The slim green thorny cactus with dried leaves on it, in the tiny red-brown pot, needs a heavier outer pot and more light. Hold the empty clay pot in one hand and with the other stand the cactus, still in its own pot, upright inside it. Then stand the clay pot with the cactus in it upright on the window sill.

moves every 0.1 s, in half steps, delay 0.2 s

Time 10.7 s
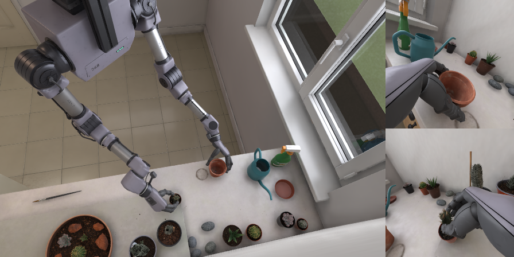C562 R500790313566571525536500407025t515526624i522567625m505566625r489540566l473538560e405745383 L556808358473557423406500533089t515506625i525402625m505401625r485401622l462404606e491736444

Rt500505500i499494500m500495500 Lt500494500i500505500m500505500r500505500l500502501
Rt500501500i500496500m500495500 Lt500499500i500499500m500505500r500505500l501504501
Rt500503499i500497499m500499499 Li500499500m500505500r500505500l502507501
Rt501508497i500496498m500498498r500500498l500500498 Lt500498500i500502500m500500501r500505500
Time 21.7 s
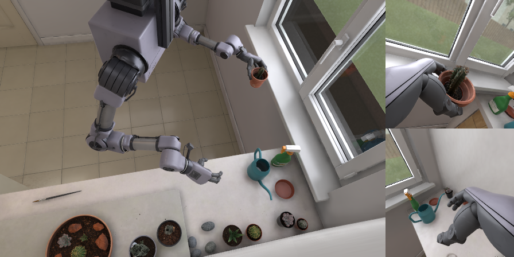C562 R550756344551571549569500428070t515504625i524589626m505589626r489540566l473538559e431739363 L613761481530556423407499463074t515497625i525407625m505409626r486414622l464414609e496734530

B516510520
hold
hold
hold
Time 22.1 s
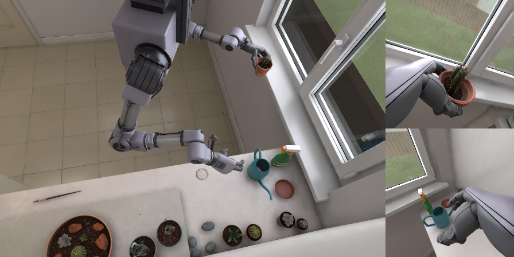C562 R565756353547571553574500433070t515504625i524589626m505589626r489540566l473538559e445739363 L619761493536556425410499457074t515497625i525407625m505409626r486414622l464414609e498734534

hold
hold
hold
L512500498500494500500
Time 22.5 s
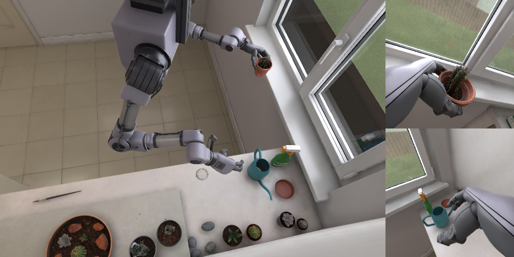C562 R564756352547571552574500433070t515504625i524589626m505589626r489540566l473538559e444738363 L618762493535556425410499457074t515497625i525407625m505409626r486414622l464414609e498734534

L527500498500486500500
L545502497500478500500
L557502497501470498500
L564502496499466497500
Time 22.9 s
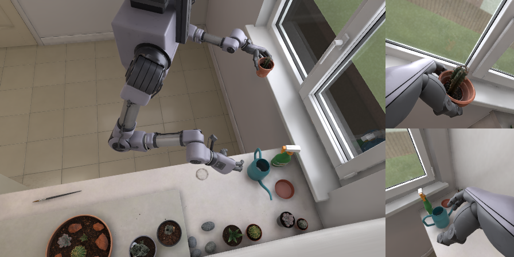C562 R564756352547571552574500433070t515504625i524589626m505589626r489540566l473538559e445738363 L624762493542556429414499449074t515497625i525407625m505409626r486414622l464414609e501738527

L567504495499462497500i498521500m499510499
L565506494501460498500
L561508493501462498500
L552516493501468498500
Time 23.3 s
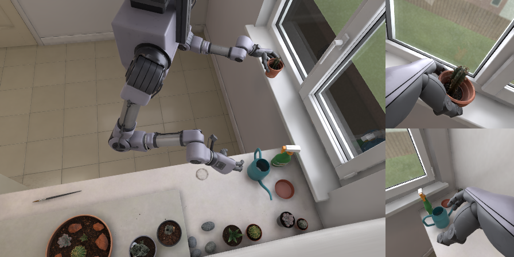C562 R564756352547571552574500433070t515504625i524589626m505589626r489540566l473538559e445738363 L636763492557555439428500431074t515497625i525407625m505409625r486414622l464414609e508742513

L545526497500476500500
L531534498500486500500
L520538498
L506534500
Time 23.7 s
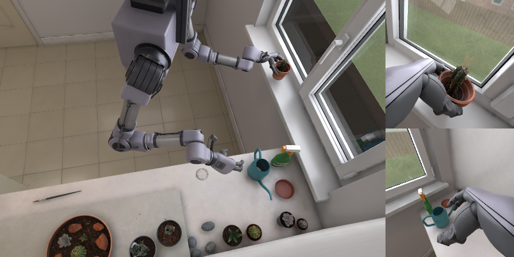C562 R564756352547571552574500433070t515504625i524589626m505589626r489540566l473538559e445738363 L648768492569555453444500417074t515497625i525407625m505409625r486414622l464414609e519744499

L500526500
L499512502
hold
hold
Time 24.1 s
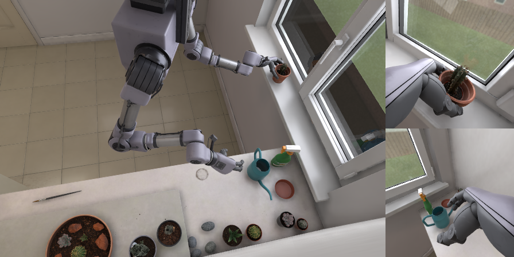C562 R564756352547571552574500433070t515504625i524589626m505589626r489540566l473538559e445738363 L649773491569555453444500417074t516497625i525407625m505409625r486414622l464414609e521743498

hold
L500500500500500500500
hold
hold
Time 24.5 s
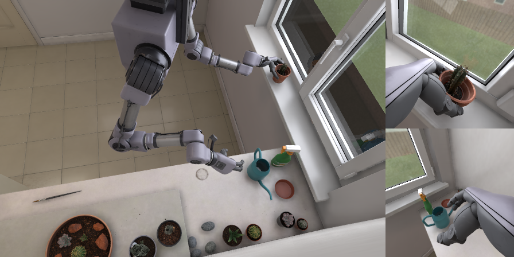C562 R564756352547571552574500433070t515504625i524589626m505589626r489540566l473538559e445738363 L649773492570555453444501417074t516497625i525407625m505409625r486414622l464414609e521743498

hold
hold
hold
Lt501468497
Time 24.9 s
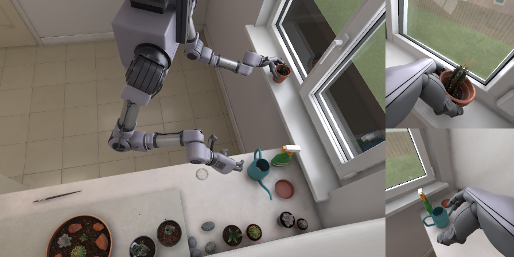C562 R564756352547571552574500433070t515504625i524589626m505589626r489540566l473538559e445738363 L649773492569555453444501417074t516497625i525407625m505409625r486414622l464414609e521743498

hold
Lt501478499i499515501m500507500
Lt501494500i500504500m500502500
Lt501500500i500499500m500499500
Lt501500500r500499500l500499500
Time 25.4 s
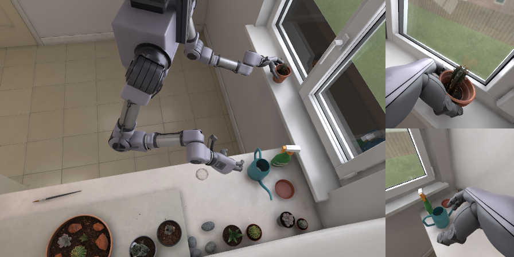C562 R564756352547571552574500433070t515504625i524589626m505589626r489540566l473538559e445738363 L649773492569555453444500417076t516499624i525406625m505409625r486414622l464414609e521743498

Lt500500501i500499500m500499500r500498500l500498500
Lm500499500
Lt500502500i500497500m500497500r500496500l499497499
Lt500507499i501493500m500493500r499491500l498493498
Lt499508499m500492500r499489500l498489496
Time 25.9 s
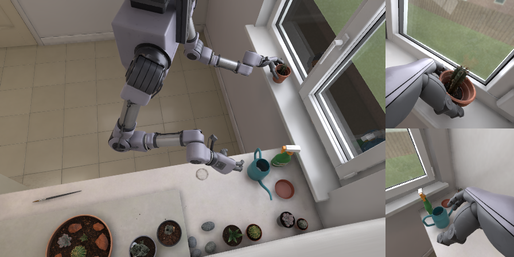C562 R564756352547571552574500433070t515504625i524589626m505589626r489540566l473538559e445738363 L649773492569555453444500417080t516500625i525405625m505407625r486412622l463412609e521743498

Lr499491500
Lr499494500
hold
L497498501m500498500r500498500l500499499
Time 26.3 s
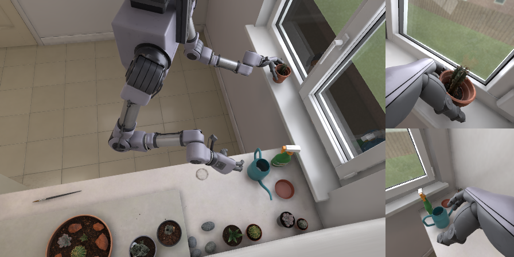C562 R564756352547571552574500433070t515504625i524589626m505589626r489540566l473538559e445738363 L649773492569555453444500417095t516508624i526398625m505399625r484399622l461401605e521743498

L489494506t500504499i500497500m500495500r500495500l499497498
L479488515
L465478522
L456466529i500499500
L446458536
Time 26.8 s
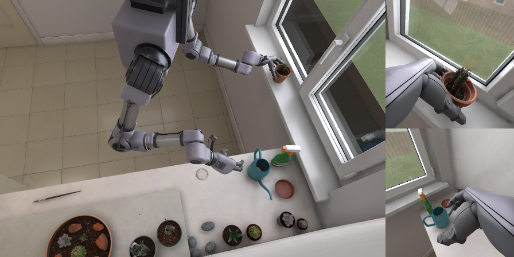C562 R564756352547571553574500433070t515504625i524589626m505589626r489540566l473538559e445738363 L646771494570555453444500417096t515512623i526395624m505394625r484394622l460398603e516744501

L442454541
L444454538
L450462532
L464470524
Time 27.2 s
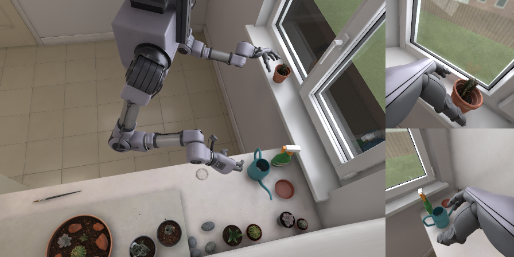C562 R564756352547571553574500433070t515504625i524589626m505589626r489540566l473538559e445738363 L634762501569555454444501417096t515513623i526395625m505394625r484393622l460398603e505743513

L475480518
L488490508
hold
hold
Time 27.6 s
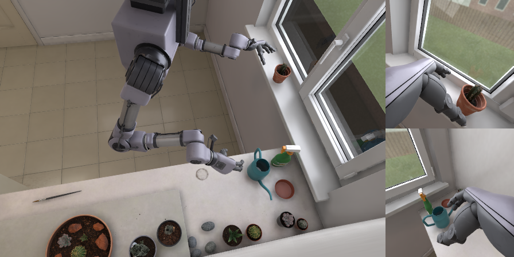C562 R564756352547571553574500433070t515504625i524589626m505589626r489540566l473538559e445738363 L627757506569555453444500417096t515513623i526395625m505394625r484393622l460398603e499740520

hold
hold
hold
hold
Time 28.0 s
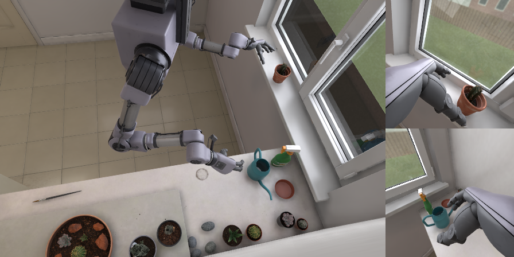C562 R564756352547571552574500433070t515504625i524589626m505589626r489540566l473538559e445738363 L627757506569555453444500417096t515513623i526395625m505394625r484393622l460398603e499740520

hold
hold
hold
hold
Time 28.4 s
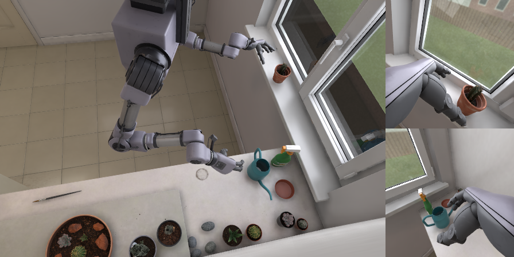C562 R564756352547571552574500433070t515504625i524589626m505589626r489540566l473538559e445738363 L627757506569555453444500417096t515513623i526395625m505394625r484393622l460398603e499740520

done
